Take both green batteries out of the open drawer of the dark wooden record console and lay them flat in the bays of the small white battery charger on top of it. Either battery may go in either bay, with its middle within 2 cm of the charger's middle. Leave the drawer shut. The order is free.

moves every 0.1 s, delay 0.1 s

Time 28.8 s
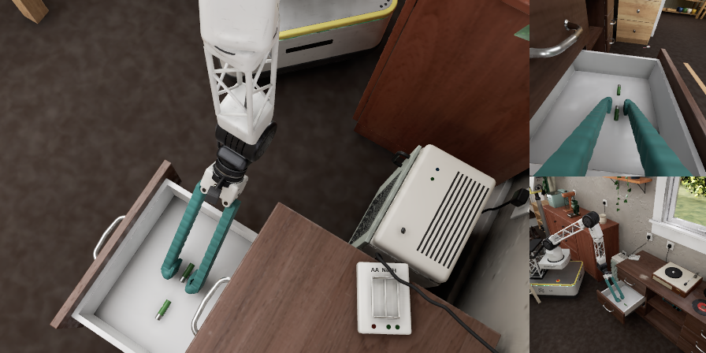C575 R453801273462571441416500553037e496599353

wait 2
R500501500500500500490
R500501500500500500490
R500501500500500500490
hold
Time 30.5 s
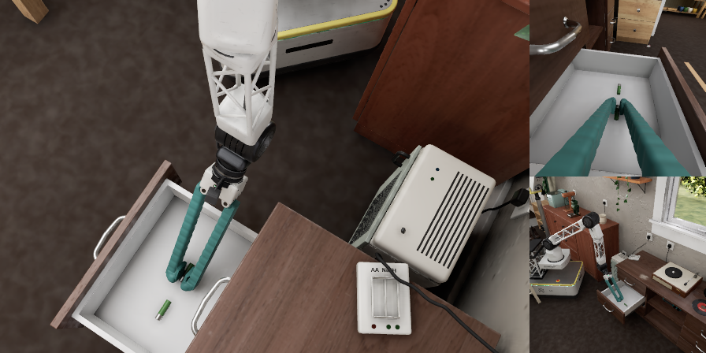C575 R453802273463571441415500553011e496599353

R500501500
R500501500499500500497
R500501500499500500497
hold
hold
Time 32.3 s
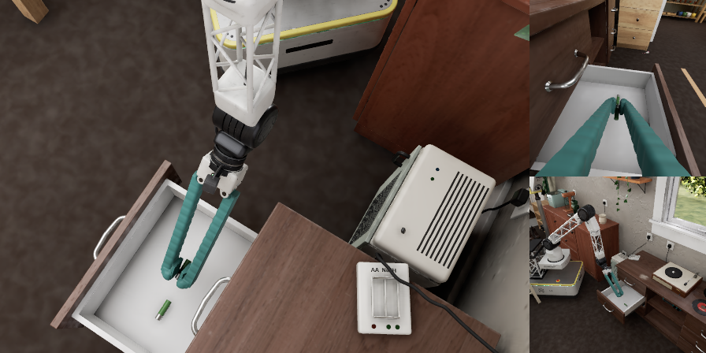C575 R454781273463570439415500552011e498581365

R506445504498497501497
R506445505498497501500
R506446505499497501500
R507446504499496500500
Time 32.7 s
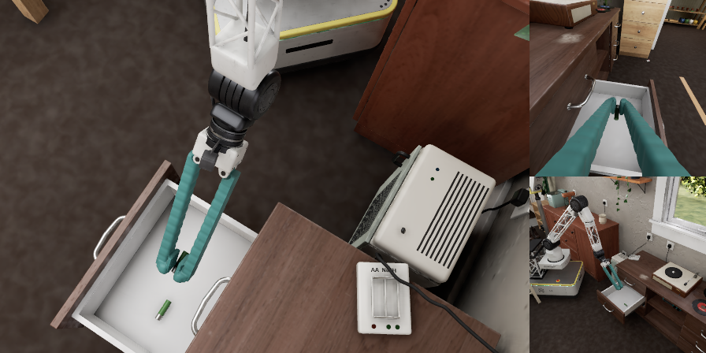C575 R457754275465568436413500549011e502558387

R509446503498496500497
R514447503498496501497
R520450501498495501500
R526453499497495501500
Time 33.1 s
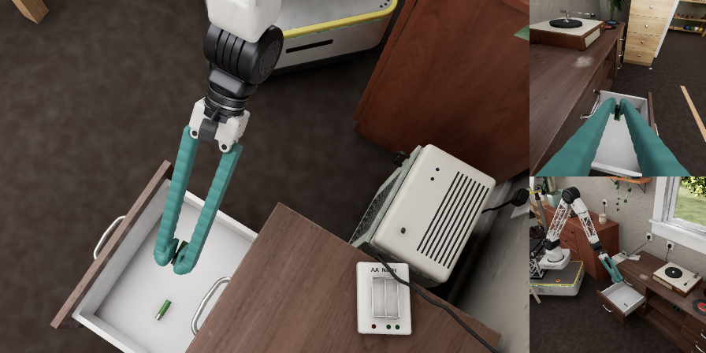C575 R461734276468567433410501544011e504547401

R533458497497494501500
R540464494497493501500
R544470492497493500500
R549477491496493500500
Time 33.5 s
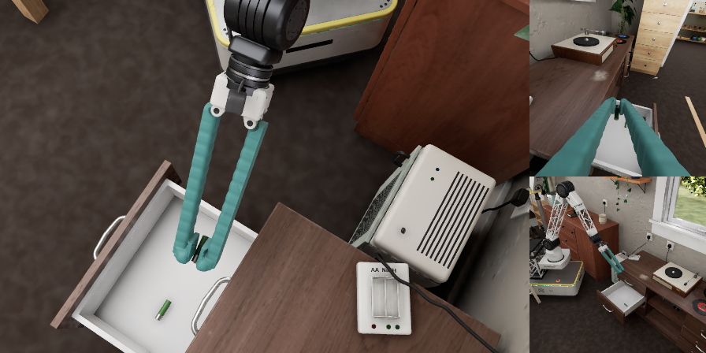C575 R475715275472564428407500537011e512537416

R551482489496493501500
R552489488496493501500
R553493488497493500500
R554495488497492500500
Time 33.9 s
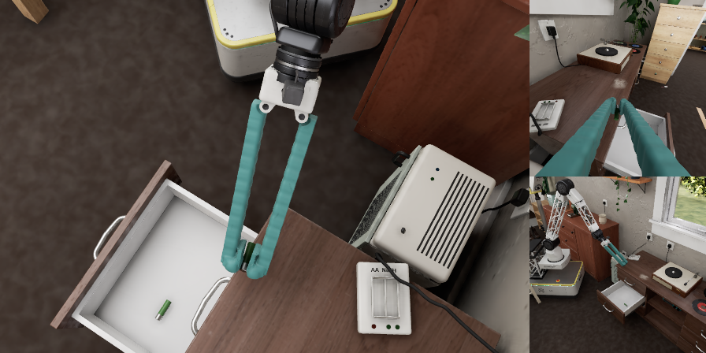C575 R499707270478559422404500527011e523535419

R553495488497492500500
R553494487496493500500
R554494487496493500500
R554494487496493500500
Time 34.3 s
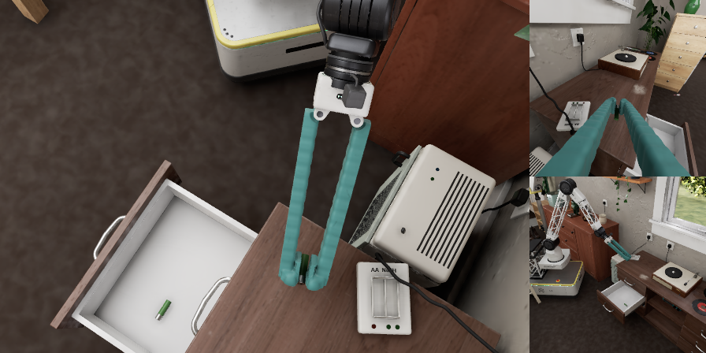C575 R522705264484555418402499518011e532537416

R553494488497492499500
R552495488497492499500
R550495489497493500497
R542496491497494500500
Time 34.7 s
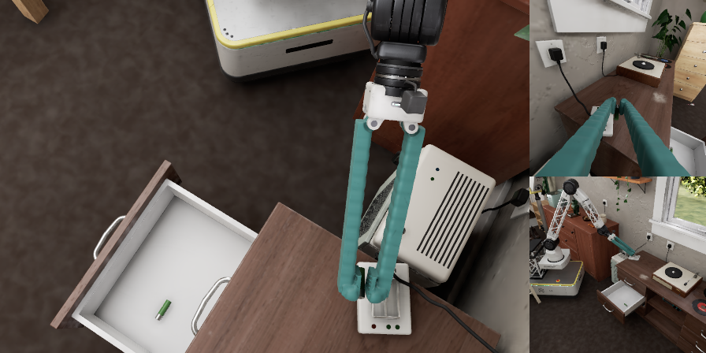C575 R542703259491552415401500510011e539538415

R530496493497495499500
R516498496498497499497
hold
R500500500500499500497
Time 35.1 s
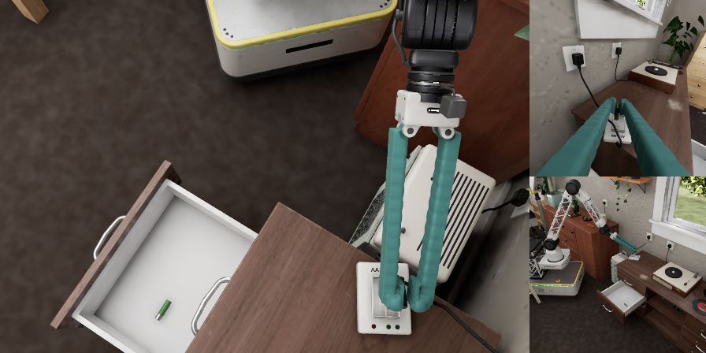C575 R556701256496549413400500505011e544540413

R500500500500499500497
R500500500500500499497
R499500500500500499497
R499500500500500500497
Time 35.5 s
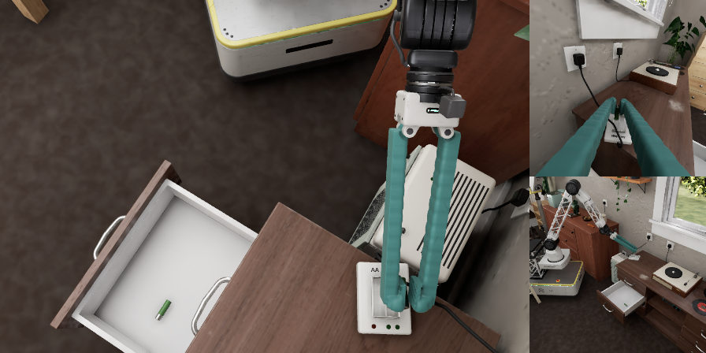C575 R556701256496549413400500504011e543540413

R500500501500500500497
R501500501500500500497
R500499500500500500497
R500499500500500500497
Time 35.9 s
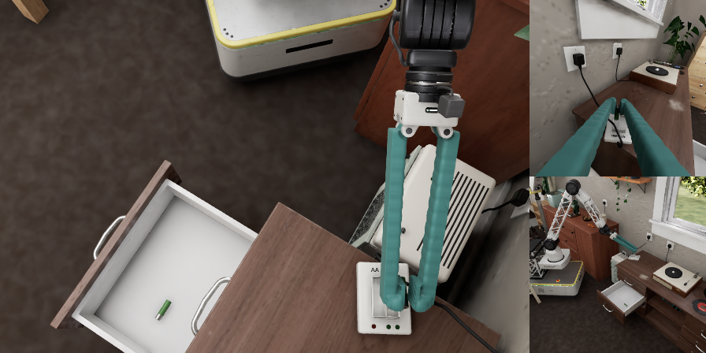C575 R556702256497549413400500504011e543540413

R500499500500500500497
R500499500500500500497
R500499500500500500497
hold
R500500500500500500497
R500500500500500500497
R499500499500499499497
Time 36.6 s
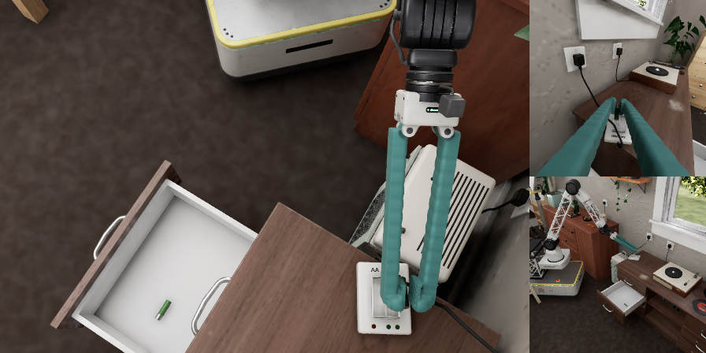C575 R556701256497549413400500504011e543540413

R499501499500498495497
R497503499500497491497
R497503499499496488497
R497504499498495485500
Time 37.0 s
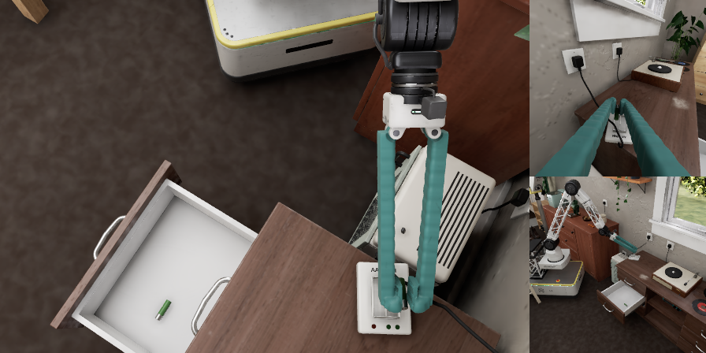C575 R555702255504549413400509501011e540540412

R497505499497495484500
R497507499496495485500
R498510499495495486500
R499514500495496489500
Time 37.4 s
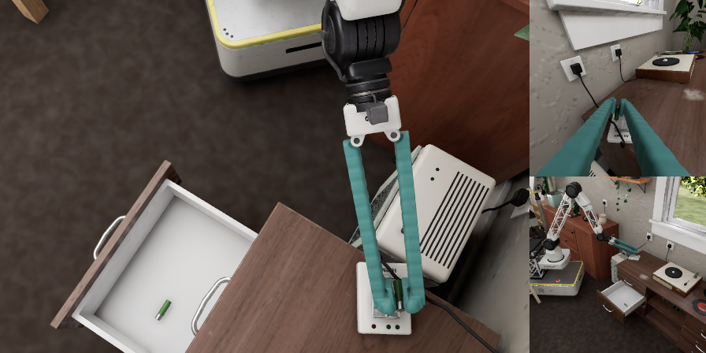C575 R554704255519542411405531494011e530543406

R499519500
R499518500
R500514500
R500509500
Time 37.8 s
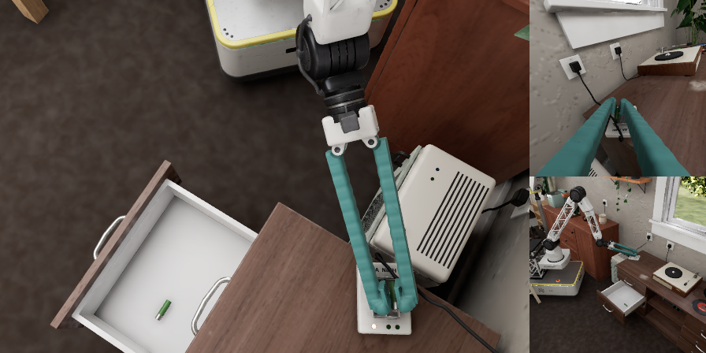C575 R554712255525537411408537490011e526551394

hold
R500501500500500500497
R500501500500500500497
hold
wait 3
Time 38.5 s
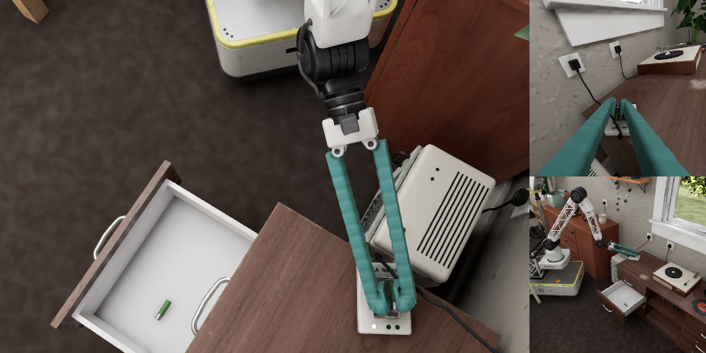C575 R554713255525537410408537490011e526553392

R499501500500500499510
R499501500500500499508
hold
R500501500
hold
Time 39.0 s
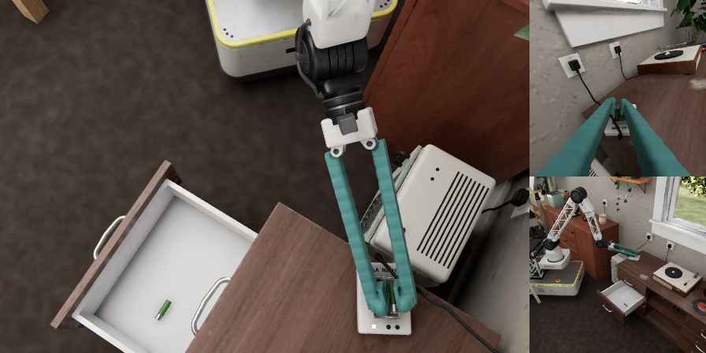C575 R554713255525537410408537490016e526553392

hold
hold
hold
R499489500
R496477500501501500500
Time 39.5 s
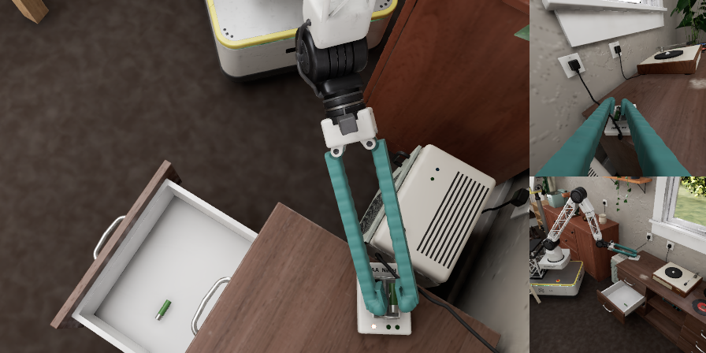C575 R554713255525537410408538490018e526553392

R485469501502502501500
R473471502503503502500
R460482504504505502500
R450497504505507503500
